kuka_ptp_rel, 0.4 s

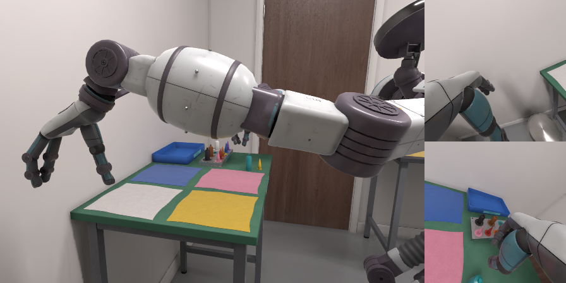R joints 99 47 -60 117 42 -110 87, 734 -226 130, 1 1 -100, 81 -58 1, 27, tips 22 34 153, 30 82 155, 6 82 155. L joints 118 51 -64 52 -113 70 -170, 954 610 216, 0 0 -100, -98 -20 0, 119, tips 21 13 152, 30 -130 154, 6 -130 154. Torso joints 371. Base. Camera 535 1078 413, 25 -95 -21, -97 -25 0

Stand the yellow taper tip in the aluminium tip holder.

R: PTP_REL {A1 7.27, A2 4.93, A3 -10.20, A4 9.30, A5 6.90, A6 -0.54, A7 11.59}
L: PTP_REL {A1 -0.08, A2 -0.02, A3 -0.03, A4 0.00, A5 -0.01, A6 -0.05, A7 0.03}
SET_torso({t1 0.8})
